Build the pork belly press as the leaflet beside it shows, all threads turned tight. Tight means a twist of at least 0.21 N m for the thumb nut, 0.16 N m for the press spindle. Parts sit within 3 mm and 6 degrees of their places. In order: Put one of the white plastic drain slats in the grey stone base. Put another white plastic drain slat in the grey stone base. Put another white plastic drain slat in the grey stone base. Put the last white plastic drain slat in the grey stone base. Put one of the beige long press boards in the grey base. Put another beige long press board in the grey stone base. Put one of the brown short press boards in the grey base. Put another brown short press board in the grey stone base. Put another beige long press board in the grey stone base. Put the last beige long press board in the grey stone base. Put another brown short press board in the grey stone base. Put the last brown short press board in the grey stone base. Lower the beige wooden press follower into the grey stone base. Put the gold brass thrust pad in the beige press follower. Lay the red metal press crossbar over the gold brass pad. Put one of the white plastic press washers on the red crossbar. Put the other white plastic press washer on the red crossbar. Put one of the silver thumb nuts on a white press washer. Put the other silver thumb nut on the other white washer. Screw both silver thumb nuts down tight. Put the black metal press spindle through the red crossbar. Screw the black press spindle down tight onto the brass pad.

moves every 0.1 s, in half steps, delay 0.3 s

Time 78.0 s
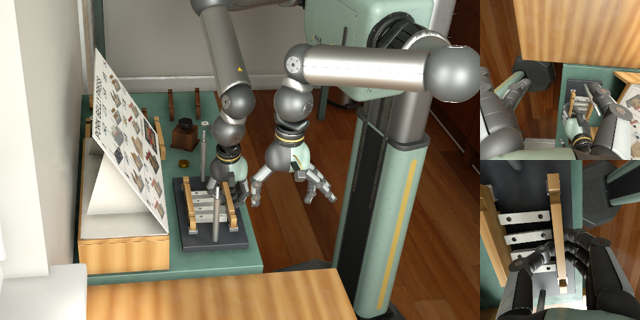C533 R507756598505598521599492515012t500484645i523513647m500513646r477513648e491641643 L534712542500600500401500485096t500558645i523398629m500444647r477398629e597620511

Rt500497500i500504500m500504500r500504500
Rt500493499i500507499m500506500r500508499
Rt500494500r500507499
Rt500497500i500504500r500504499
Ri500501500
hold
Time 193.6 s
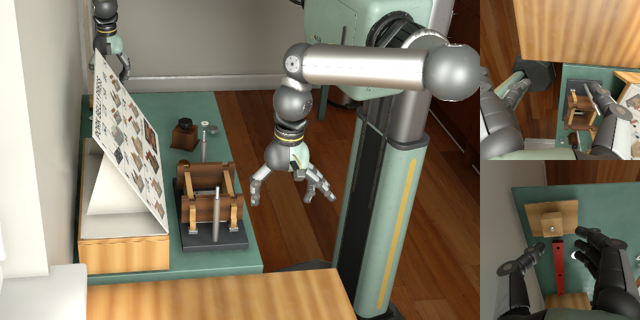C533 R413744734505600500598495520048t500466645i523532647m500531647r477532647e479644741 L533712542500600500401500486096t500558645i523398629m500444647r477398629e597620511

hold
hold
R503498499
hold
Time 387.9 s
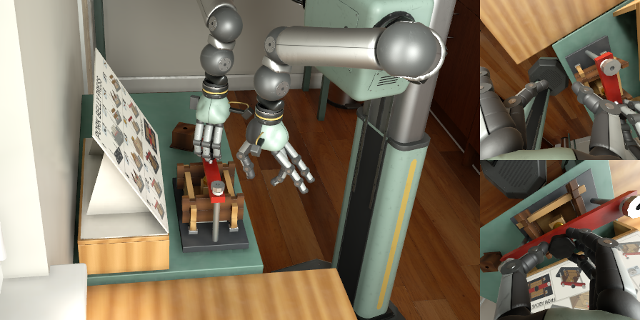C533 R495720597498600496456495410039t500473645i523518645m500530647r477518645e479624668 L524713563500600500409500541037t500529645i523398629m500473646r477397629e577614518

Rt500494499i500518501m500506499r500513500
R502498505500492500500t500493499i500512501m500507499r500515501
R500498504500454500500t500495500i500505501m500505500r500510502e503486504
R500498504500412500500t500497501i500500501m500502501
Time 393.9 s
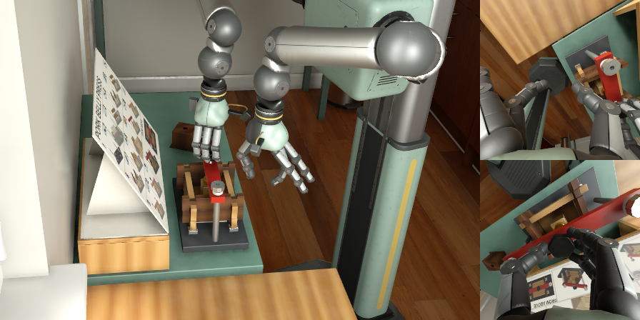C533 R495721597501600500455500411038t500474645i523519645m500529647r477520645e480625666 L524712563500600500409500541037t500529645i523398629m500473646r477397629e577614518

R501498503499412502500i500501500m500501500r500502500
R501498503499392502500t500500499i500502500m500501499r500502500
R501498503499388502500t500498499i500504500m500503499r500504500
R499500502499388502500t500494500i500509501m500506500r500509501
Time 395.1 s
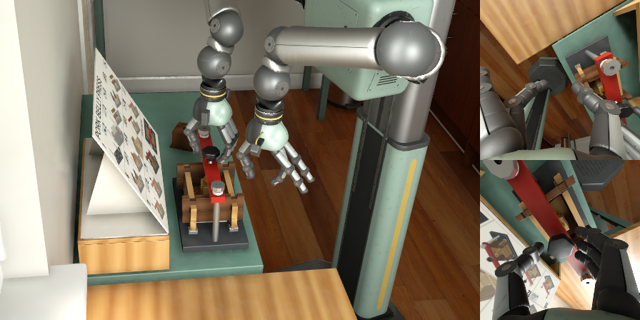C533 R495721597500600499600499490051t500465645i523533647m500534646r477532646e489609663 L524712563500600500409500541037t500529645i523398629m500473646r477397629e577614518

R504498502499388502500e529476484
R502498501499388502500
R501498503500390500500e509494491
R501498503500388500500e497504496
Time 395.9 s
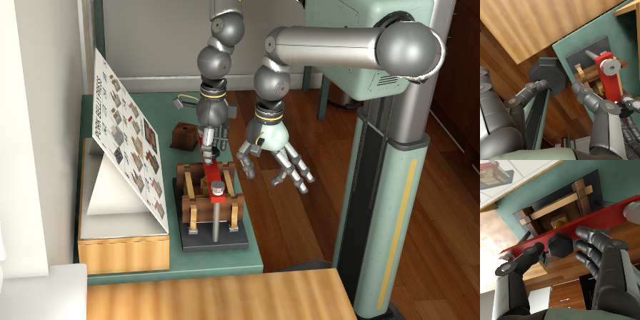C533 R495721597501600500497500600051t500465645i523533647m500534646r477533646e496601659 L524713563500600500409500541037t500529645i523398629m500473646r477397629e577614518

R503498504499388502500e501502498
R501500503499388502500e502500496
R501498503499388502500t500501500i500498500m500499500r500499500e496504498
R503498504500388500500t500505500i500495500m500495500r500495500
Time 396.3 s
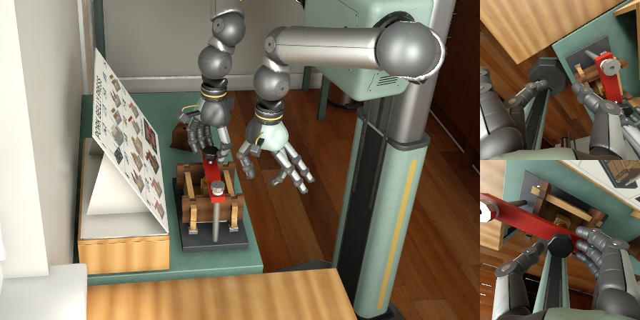C533 R495721597500600500423501564051t500465645i523533647m500534646r477533646e497601659 L524713563500600500409500541037t500529645i523398629m500473646r477397629e577614518

R502498505500396500500m500492500
R503498504499434502500t500505500i500495500m500495500r500495500
Rt500505500i500495500m500499500r500495500
Rt500505500i500495500m500501500r500495500
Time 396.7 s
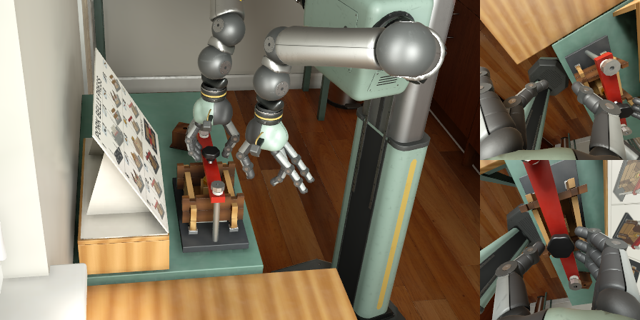C533 R495721597501600500401501487045t500467645i523530647m500530646r477530646e499599658 L524712563500600500409500541037t500529645i523398629m500473646r477397629e577614518

R501498503500500500500t500501500i500499500m500499500r500501500
Rt500503499i500499499m500496499r500500499
R501500503500508500500t500507498i500497499m500493499r500498499
R502500501500548500500t500512497i500495499m500492499r500494499
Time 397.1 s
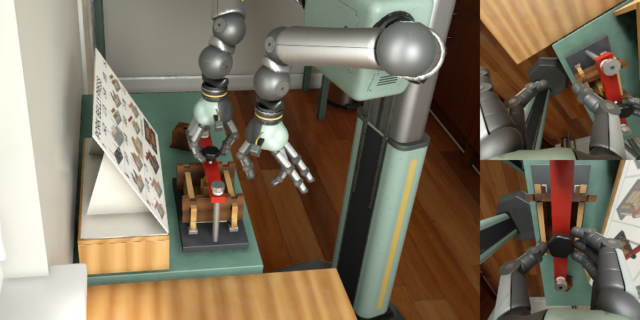C533 R495721597500600500403500476042t500472645i523525647m500531647r477525646e500598658 L524712563500600500409500541037t500529645i523398629m500473646r477397629e577614518

R500500500500590500500t500511497i500496499m500492499
R499500502500608500500t500511497i500495499m500490498r500495499
R499500502501610498500t500511497m500489498r500496499
R496500503501612498500
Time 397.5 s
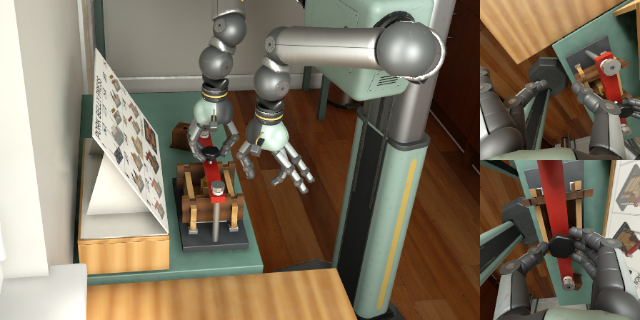C533 R495721597500600500401500511039t500474644i523522646m500530647r477522645e497600659 L524712563500600500409500541037t500529645i523398629m500473646r477397629e577614518

R498500504500612500500t500512497m500488498r500498500
R498500504500610500500
R498500504500612500500
R499500506500612500500
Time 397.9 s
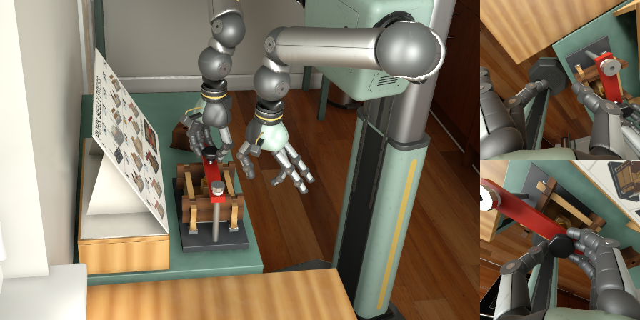C533 R495721597500600500442500582038t500474644i523520645m500530647r477519645e490607661 L524712562500600500409500541037t500529645i523398629m500473646r477397629e577614518

R499500506500612500500e483526507
R500500504500612500500
R502500505500610500500t500511497i500499500m500490498r500501500
R501500507500610500500t500510497
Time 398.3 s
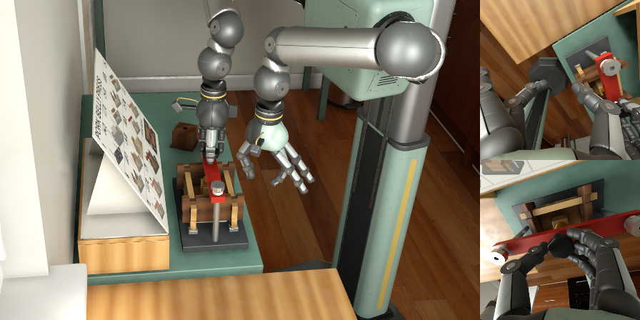C533 R495721596500600500523500597038t500474645i523519645m500529647r477519645e486614663 L524713562500600500409500541037t500529645i523398629m500473646r477397629e577614518

R501500507500612500500i500500501
R502500505500614500500e489526503
R502500505500612500500e493518501
R502500505498612499500i500499499m500490498r500499500e497506501
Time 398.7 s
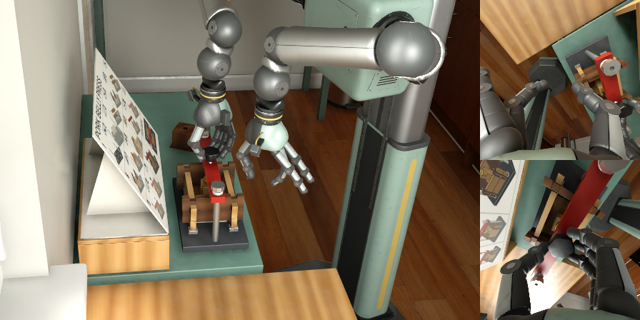C533 R494721597500600500588500547038t500474645i523520645m500530647r477520645e482621665 L524713563500600500409500541037t500529645i523398629m500473646r477397629e577614518

R503500504498610499500t500509498e500502500
R504500505501610498500e502500496
R503500504501612498500
R504500502500612500500e501500498
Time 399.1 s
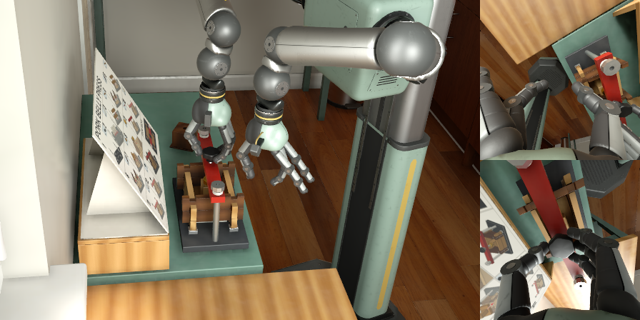C533 R494721597500600500594500466038t500474644i523520646m500530647r477520645e481622665 L524713563500600500409500541037t500529645i523398629m500473646r477397629e577614518

R504500502500614500500e501500498
R504500502500612500500e502498496
R502500501498612499500e498506499
R502500501498612499500e500500500
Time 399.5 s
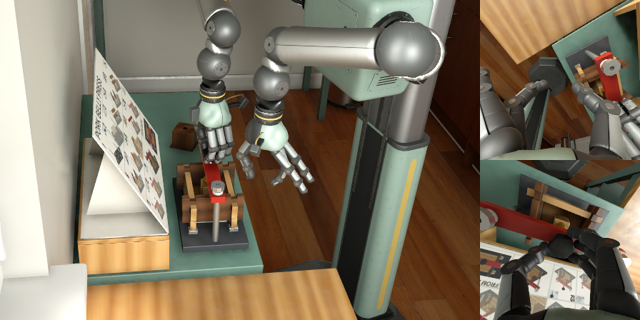C533 R495721597500600500537500407038t500474645i523520645m500530647r477520645e481623665 L524712563500600500409500541037t500529645i523398629m500473646r477397629e577614518

R502500501500606500500t500507498i500500501m500493499e501502498
R502500501500564500500t500502500i500500501m500498500
R499500502500514500500t500499500i500501500m500501500r500501500
R499500502500456500500
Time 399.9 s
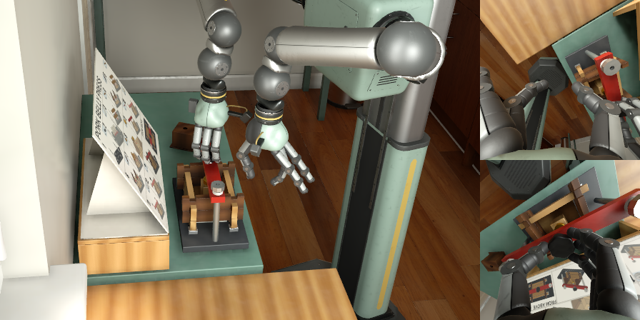C533 R495722597500600500456500410038t500474645i523520645m500530647r477520645e481623665 L524712563500600500409500541037t500529645i523398629m500473646r477397629e577614518

R499500502499412502500t500499500i500501499m500501500r500502500e509478496
R501498503499394502500i500502500m500501500r500502500
R501498503500390500500t500498500i500504500m500503500r500504500e514470494
R501498503500390500500t500493500i500510501m500506500r500509501
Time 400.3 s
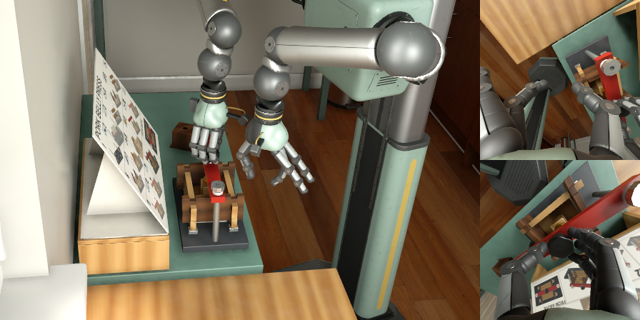C533 R495722597500600500479500402042t500471645i523521645m500531647r477520645e482621665 L524712563500600500409500541037t500529645i523398629m500473646r477397629e577614518

R499498502500390500500t500493500i500510501r500510501
R502498501500390500500t500495500i500508501m500503500r500509501e518472492
R502498501499390502500m500500499
R501498503500390500500i500503500m500498500
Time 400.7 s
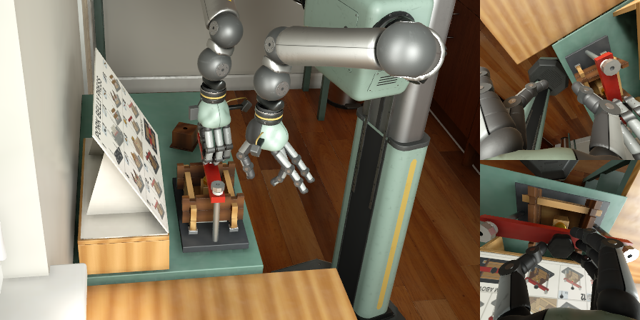C533 R495722597500600501558500419051t500467645i523528646m500535647r477528646e485615664 L524712563500600500409500541037t500529645i523398629m500473646r477397629e577614518

R501498503500388500500m500497500e522472489
R501498503500390500500m500498500
R501498503499392502500
R502498501500390500500e527474487
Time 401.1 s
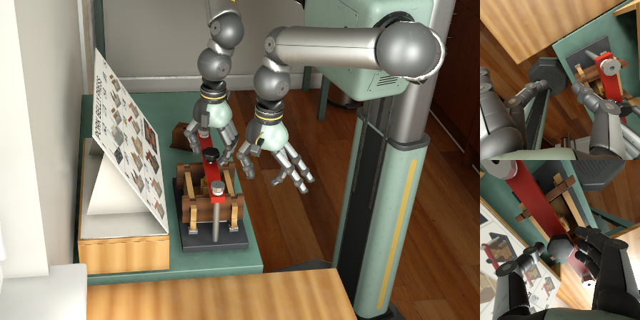C533 R495722597500600500599500489052t500465645i523533646m500535647r477533646e490608661 L524712563500600500409500541037t500529645i523398629m500473646r477397629e577614518

R502498501500390500500
R502498501499390502500e514488491
R503498504500390500500e498502499
R503500504500390500500
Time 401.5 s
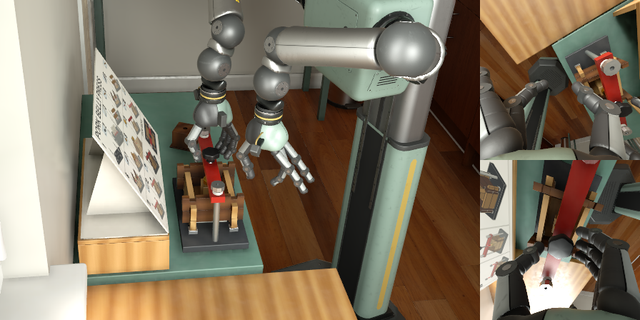C533 R494722597500600501575500566051t500465645i523533646m500534647r477533646e496602659 L524713563500600500409500541037t500529645i523398629m500473646r477397629e577614518

R501500503498390499500e498502499
R502498501500390500500e498504499
R503498504499392502500e499504497
R503498504499390502500e500502500
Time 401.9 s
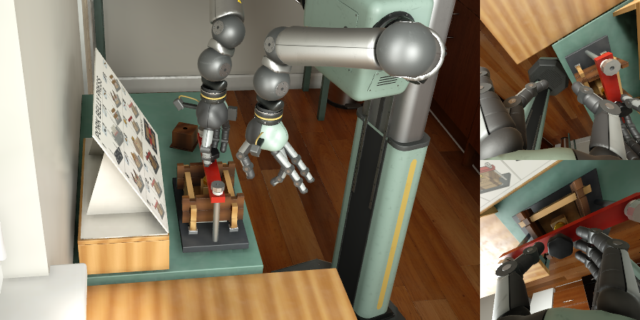C533 R495722597500600500500500600051t500465645i523534646m500534647r477533646e496602659 L524712563500600500409500541037t500529645i523398629m500473646r477397629e577614518

R503498504500390500500e498502499
R503498504500388500500e498504499
R501498503500390500500t500502500i500499500m500498500r500498500e502500496
R501500503499390502500t500505500i500495500m500495500r500495500
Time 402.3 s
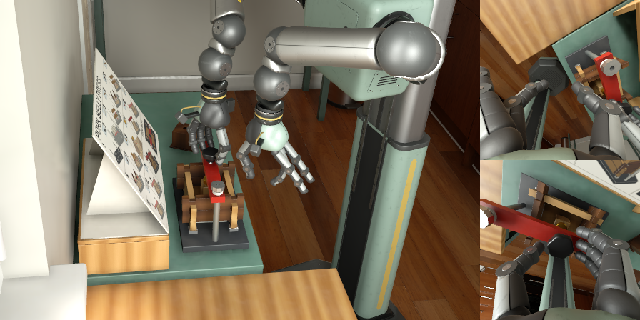C533 R495722597500600500426500568051t500465645i523534646m500534647r477533646e496602659 L524712563500600500409500541037t500529645i523398629m500473646r477397629e577614518

R501498503499398502500
R503498504500438500500t500505500i500495500m500495500r500495500
R502498505500478500500t500506500i500495500m500495500r500495500
Ri500495500m500499500
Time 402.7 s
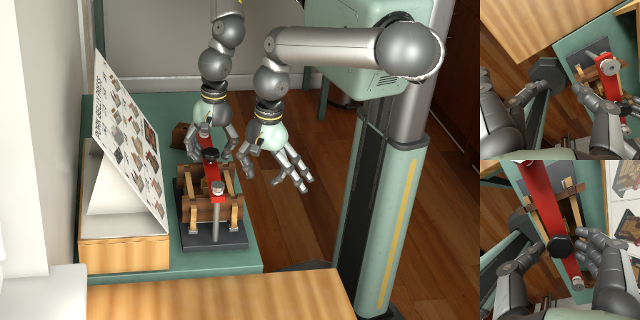C533 R495722597500600500400500494045t500468645i523530646m500530647r477529647e499599657 L524712563500600500409500541037t500529645i523398629m500473646r477397629e577614518

Rt500502499i500499500r500500499
R501500503500508500500t500506498i500499499m500496499r500499499
R501500503500546500500t500510497i500497499m500493498r500497499
R502498501498588499500t500512496i500496499m500492498r500495499
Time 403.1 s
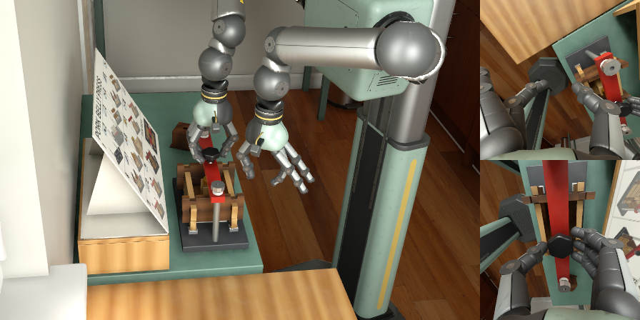C533 R495722597500600500401500484041t500471645i523526646m500530647r477525646e500599657 L524712563500600500409500541037t500529645i523398629m500473646r477397629e577614518

R499498502498608499500t500512497i500495499m500490498r500495499
R497498501500608500500m500489498r500496500
R496498503500610500500r500497500
R496498503500610500500t500512497i500498500m500489498
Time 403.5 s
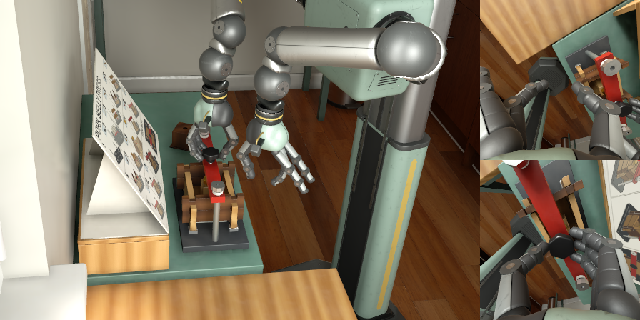C533 R495722597500600500407500537039t500474644i523522645m500530647r477522645e495603659 L524712563500600500409500541037t500529645i523398629m500473646r477397629e577614518

R497498505500612500500
R497498505500610500500t500513497m500488498r500498500e479528509
R496498507498610499500r500499500
R496500507500612500500
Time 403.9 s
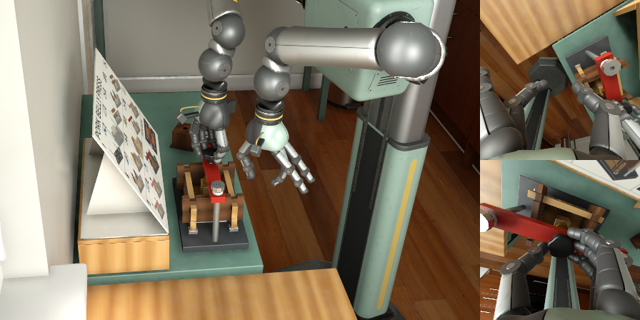C533 R495722597500600500465500594038t500473645i523520645m500530647r477519645e489609662 L524712562500600500409500541037t500529645i523398629m500473646r477397629e577614518

R498500508501612498500t500512497m500489498e484526505
R498500508501612498500t500510497i500501500m500491498r500501500
R500500509500610500500t500509497
R500500509500610500500m500492498r500501500
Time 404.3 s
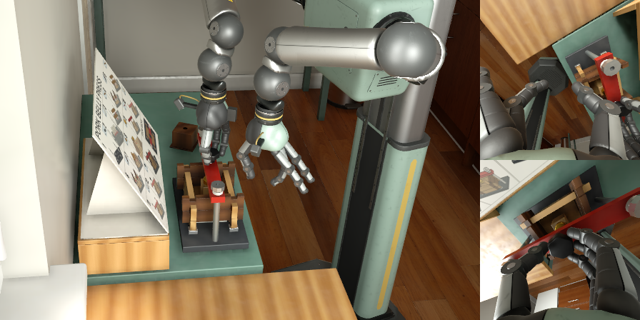C533 R495722597500600500547500588038t500473645i523520645m500529647r477519645e485615664 L524712562500600500409500541037t500529645i523398629m500473646r477397629e577614518

R501500510501610498500t500508498m500491498
R501500510501610498500t500509498m500490498r500499500
R502500508501610498500t500511497i500499500m500489498r500498500e496512498
R503500506501608498500e502498496
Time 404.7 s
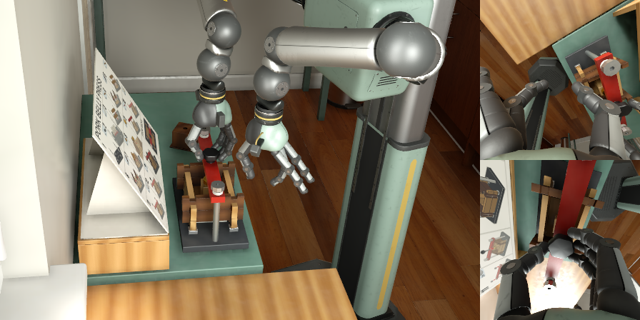C533 R494722597500600499597500524039t500474645i523521645m500530647r477520645e481622666 L524713563500600500409500541037t500529645i523398629m500473646r477397629e577614518

R503500506500608500500m500488497r500497499e505494496
R504500505500610500500t500509497e502502496
R504500505501612498500t500508498m500490498r500498499e499508497
R504500505501612498500t500507498i500501500m500491498e499504497
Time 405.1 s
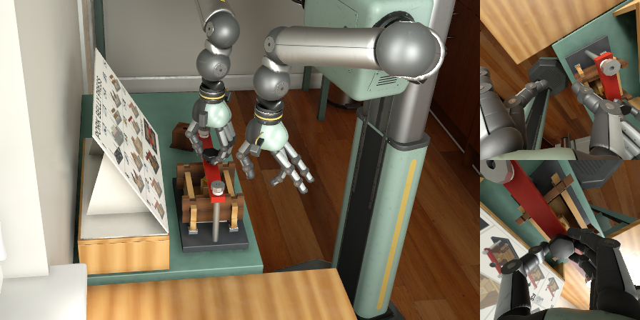C533 R494722598500600499584500445038t500474645i523520645m500530647r477520646e481623666 L524713563500600500409500541037t500529645i523398629m500473646r477397629e577614518

R504500502500610500500m500490498e499504497
R504500502500608500500m500489498e502498496
R504500502498610499500
R502500501498602499500t500506498m500491498e495516502
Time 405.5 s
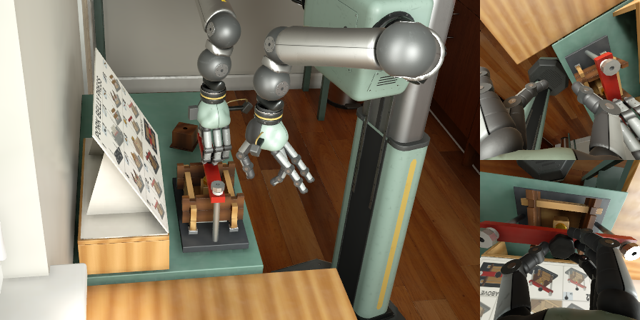C533 R495722598500600500514500401038t500474645i523521645m500531647r477520645e480624666 L524712563500600500409500541037t500529645i523398629m500473646r477397629e577614518

R501500503501562498500t500502500m500497500r500499500
R501498503500514500500t500499500m500501500r500501500
R501498503500456500500i500501500
R498500504500410500500t500499500m500501500r500502500
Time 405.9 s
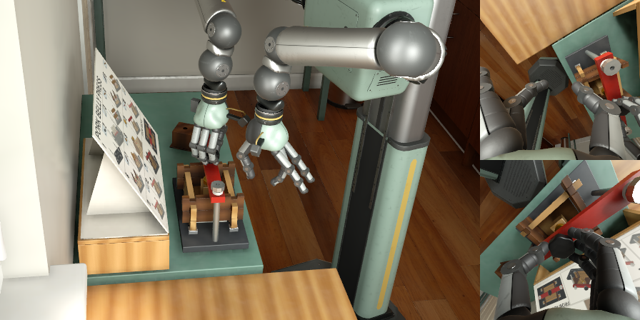C533 R495723598500600500449500414039t500474645i523521645m500531647r477520645e480625666 L524712563500600500409500541037t500529645i523398629m500473646r477397629e577614518

R498498504499388502500t500499500i500502500m500501500r500502500e511472497
R501498503499384502500t500497500i500504500m500503500r500504500
R503498504500386500500t500493500i500509501m500506500r500509501
R501498503500386500500t500493500i500509501m500505499r500510501e514472494
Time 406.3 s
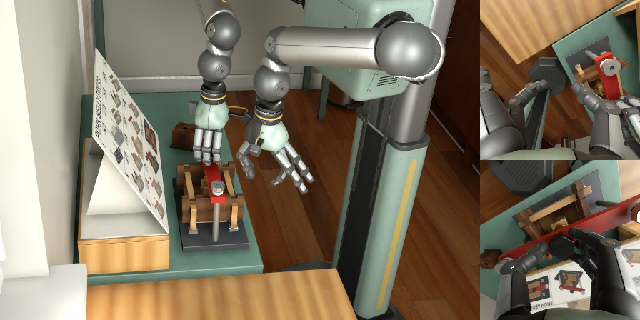C533 R495723598500600500502500400042t500472645i523522645m500532647r477522645e481622665 L524712563500600500409500541037t500529645i523398629m500473646r477397629e577614518

R499498502499384502500i500508501m500502499
R499498502499386502500m500499499e519470490
R501498503500386500500m500498500r500502500
R502498501500384500500m500497500
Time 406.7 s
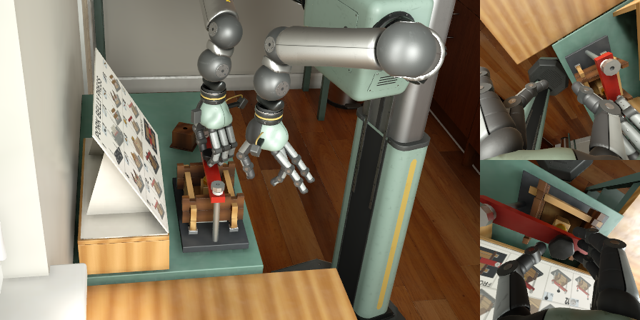C533 R495723598500600500578500437053t500466645i523531646m500537647r477531646e484615664 L524712563500600500409500541037t500529645i523398629m500473646r477397629e577614518

R502498501500384500500r500501500e523472487
R500498500499386502500
R501498503499386502500e525472486
R503500504499388502500
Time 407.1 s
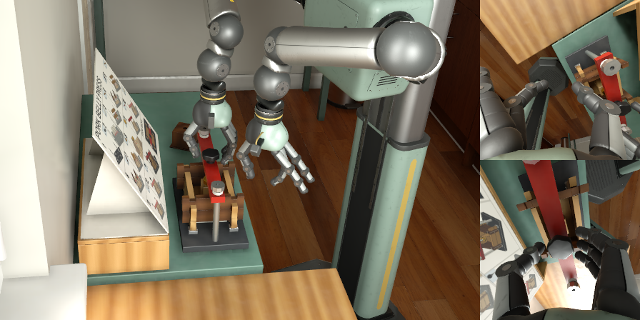C533 R495723597501600500598499519052t500465645i523533646m500534647r477533646e489609662 L524712563500600500409500541037t500529645i523398629m500473646r477397629e577614518

R502498501500386500500e529474484
R502498501500386500500
R502498501499386502500e519486490
R504498502499386502500e507496495
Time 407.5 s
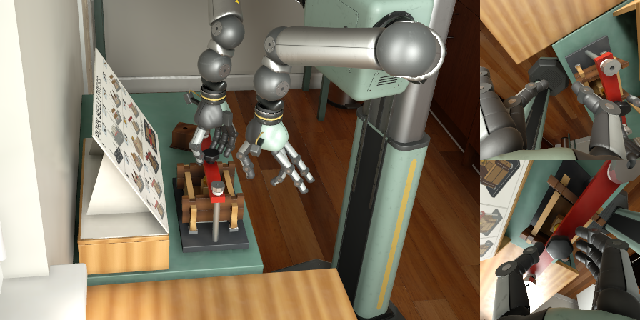C533 R495723597500600500549500587051t500465645i523533646m500534647r477533646e495603659 L524712563500600500409500541037t500529645i523398629m500473646r477397629e577614518

R503498504500386500500e501500498
R503500504500384500500e496506500
R503500504500384500500
R503498504500386500500t500502500i500498500m500498500r500499500e504498497
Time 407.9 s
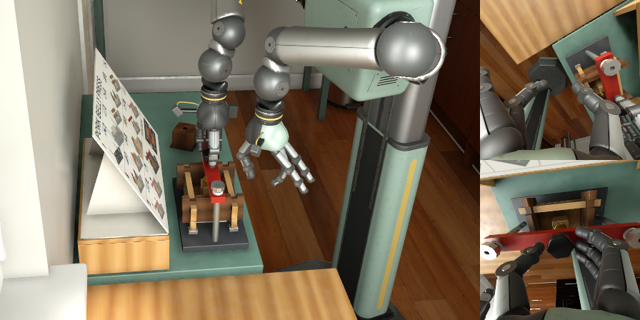C533 R495722597500600500465500594051t500465645i523533646m500534647r477533646e498600657 L524712563500600500409500541037t500529645i523398629m500473646r477397629e577614518

R503496504499386502500t500505500i500495500m500495500r500495500e494504503
R503498504497392501500
R500500504500434500500t500505500i500495500m500495500r500495500
R501498503500478500500t500505500i500495500m500495500r500495500
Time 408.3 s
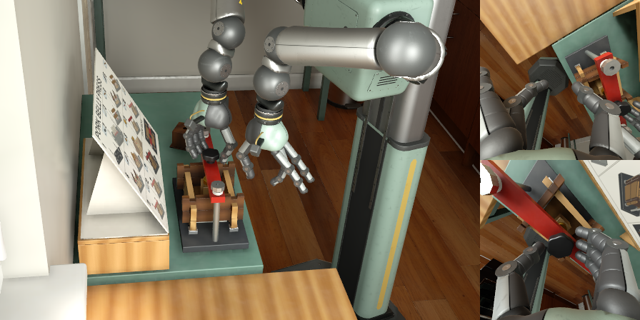C533 R495722597500600500406500533048t500466645i523531646m500532647r477532646e498600658 L524712563500600500409500541037t500529645i523398629m500473646r477397629e577614518

Rt500505500m500501500r500495500
Rt500503499i500499500m500498499r500499500
Rt500507498i500498499m500495499r500499499
Rt500511497i500496499m500491498r500497499
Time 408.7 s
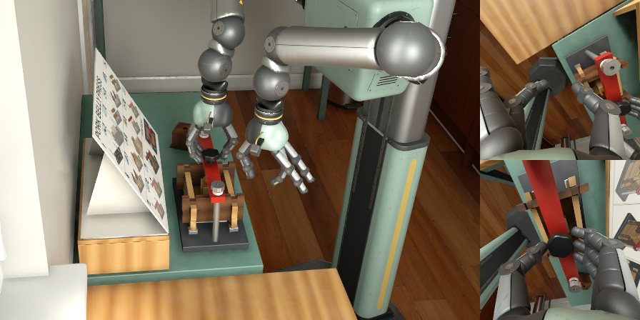C533 R495723597500600500400500504041t500471645i523525646m500530647r477526646e500599657 L524712563500600500409500541037t500529645i523398629m500473646r477397629e577614518

R499498502500524500500t500518494i500492498m500488497r500493498e475524509
R499498502500568500500t500523491i500490497m500484496r500490497
R497498501500598500500t500523491m500483496
R496500503500606500500t500525490i500489497m500479495r500492498
R496498503500610500500t500525490
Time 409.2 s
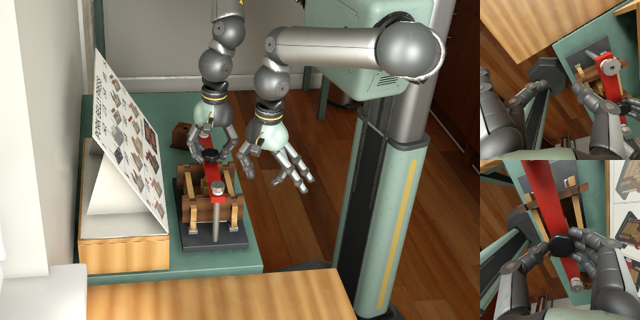C533 R495723597500600500402500519038t500475644i523521645m500530647r477521645e495602659 L524712563500600500409500541037t500529645i523398629m500473646r477397629e577614518

R495498504500612500500
R495498504500610500500r500497500
R496498507500610500500
R496500507500612500500
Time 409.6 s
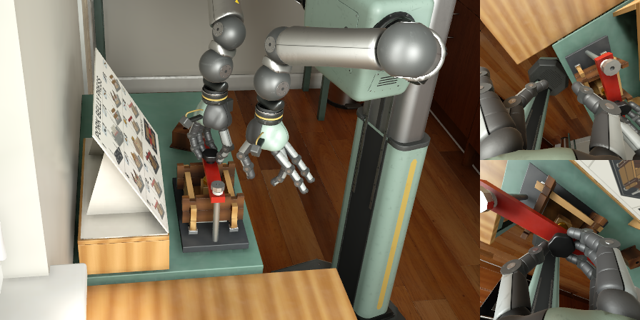C533 R495723597500600500445500583037t500475644i523520645m500530647r477515643e490609661 L524712562500600500409500541037t500529645i523398629m500473646r477397629e577614518

R498500508500610500500
R498498508500610500500
R500498509500608500500e485526508
R500500509500610500500e491516504
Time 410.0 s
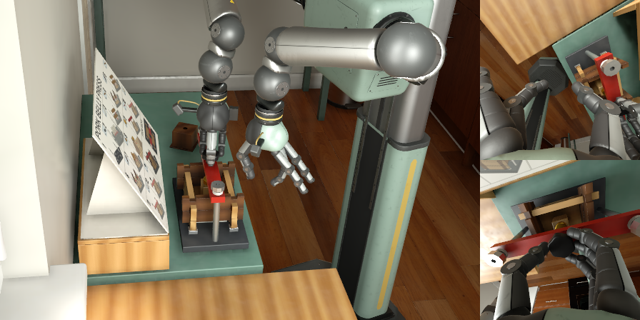C533 R495723596500600500523500597037t500475644i523520645m500529647r477515644e485616663 L524713562500600500409500541037t500529645i523398629m500473646r477397629e577614518

R501500510500610500500t500524491i500491498m500480495r500498500e491516504
R502498510500610500500e488524505
R502498510501610498500e488526505
R504500509500596500500
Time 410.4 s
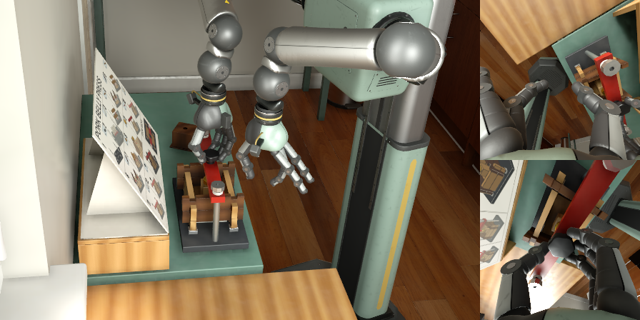C533 R495723596500600500587500550037t500475644i523520645m500529647r477515644e482620664 L524712562500600500409500541037t500529645i523398629m500473646r477397629e577614518

R504500509500574500500t500522492i500492497m500481495r500499499e496512500
R505500507500556500500e498506499
R505498507500552500500t500521492i500493497m500482495e499506497
R506498506500552500500e504494497
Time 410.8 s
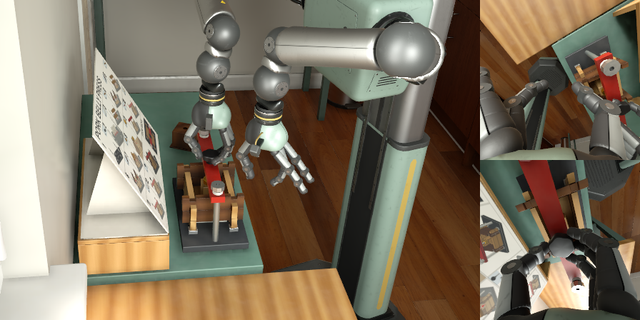C533 R494723597500600500598500478037t500475644i523520646m500530647r477515644e480624665 L524713563500600500409500541037t500529645i523398629m500473646r477397629e577614518

R506498506501552498500m500481495e505492496
R506498506501552498500t500522492i500492498r500498499e499506497
R506498506500550500500e496512498
R506498506500552500500e501502498
